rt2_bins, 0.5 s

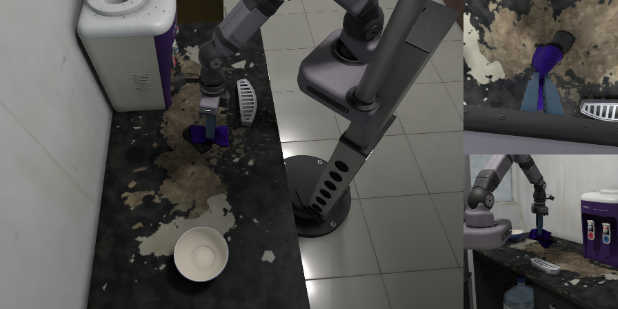R 249 443 137, -5 15 -99, 54 -83 -15, 9. Camera -180 844 989, 33 -39 -86, -76 -65 0

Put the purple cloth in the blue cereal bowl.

0 63 197 138 150 139 98 247
